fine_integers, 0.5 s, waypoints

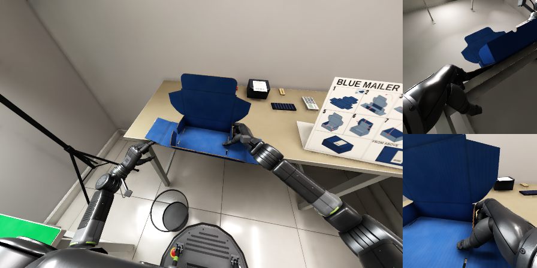R 548 -28 831, 31 69 -65, 95 -15 29, 60, tips 16 -5 124, 15 95 126, 6 44 75, -10 40 66, -22 40 59. L 443 318 770, 79 -45 -41, -35 21 -91, 55, tips 15 2 124, 15 -94 126, 6 -43 74, -10 -40 66, -21 -39 60. Base. Head 10 43. Camera 122 14 1311, 64 13 -76, 17 -98 -2
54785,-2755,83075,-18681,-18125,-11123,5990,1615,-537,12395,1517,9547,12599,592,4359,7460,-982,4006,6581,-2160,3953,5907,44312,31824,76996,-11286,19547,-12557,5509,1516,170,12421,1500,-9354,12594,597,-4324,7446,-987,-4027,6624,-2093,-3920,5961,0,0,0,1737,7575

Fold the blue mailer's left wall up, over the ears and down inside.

54660,-2597,82240,-18655,-18492,-11154,4468,-229,-151,12187,1730,8836,12781,593,4359,7406,-975,4011,6600,-2142,3953,5908,45220,29886,85011,-9720,23337,-12144,5666,1501,187,12449,1508,-9622,12501,590,-4318,7485,-996,-4051,6656,-2060,-3919,5905,-3,5,0,1761,7575
